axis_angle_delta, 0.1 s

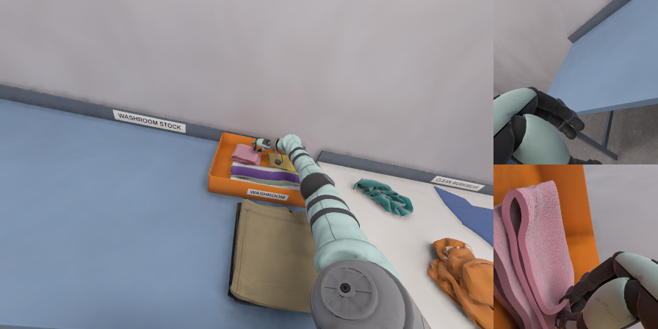R 649 -685 841, 52 -32 -79, 80 51 32, 4, tips 12 28 105, 18 44 106, 4 46 106. L 500 401 1013, 18 0 -98, -98 1 -18, 36, tips 13 -15 105, 17 -63 105, 3 -63 105. Base. Head -46 23. Camera 214 -67 1246, 50 -66 -56, -68 -70 21

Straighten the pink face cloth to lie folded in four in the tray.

right position: -0.1 0.0 -0.1; rotation: -0.42 0.63 -0.66 0.1; gripper: 0.0; thumb: 0.1 0.3 -0.1; index: 0.0 -0.3 -0.1; middle: 0.0 -0.2 -0.1
left position: 0.0 0.0 0.0; rotation: -0.98 -0.19 -0.08 0.1; gripper: 3.6; thumb: 0.0 0.0 0.1; index: 0.0 0.0 0.0; middle: 0.0 0.0 0.0
base: 0.0 0.0 0.0
